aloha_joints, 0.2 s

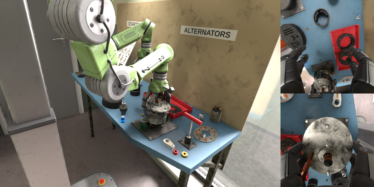R joints -18 -22 31 93 135 128 -27, 367 -100 108, -1 1 -100, -100 1 1, 97, tips 18 -57 147, 18 57 147, -18 56 147, -18 -55 147. L joints -7 -7 40 80 120 148 -73, 474 146 195, 0 0 -100, 94 -34 0, 114, tips 18 65 147, 18 -65 147, -18 -65 147, -18 65 147. Torso joints 843. Base. Camera -97 -591 500, 54 72 -43, 81 -58 4
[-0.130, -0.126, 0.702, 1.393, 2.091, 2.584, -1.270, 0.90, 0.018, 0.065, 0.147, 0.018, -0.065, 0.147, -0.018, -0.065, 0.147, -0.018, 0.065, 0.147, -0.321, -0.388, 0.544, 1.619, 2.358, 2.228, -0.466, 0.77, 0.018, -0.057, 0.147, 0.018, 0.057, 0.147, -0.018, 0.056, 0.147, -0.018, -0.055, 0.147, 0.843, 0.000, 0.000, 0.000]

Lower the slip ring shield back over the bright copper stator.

[-0.129, -0.121, 0.700, 1.389, 2.092, 2.583, -1.270, 0.90, 0.018, 0.065, 0.147, 0.018, -0.065, 0.147, -0.018, -0.065, 0.147, -0.018, 0.064, 0.147, -0.317, -0.375, 0.519, 1.607, 2.388, 2.188, -0.446, 0.65, 0.018, -0.020, 0.145, 0.019, -0.003, 0.135, -0.017, -0.004, 0.134, -0.017, 0.002, 0.136, 0.843, 0.000, 0.000, 0.000]
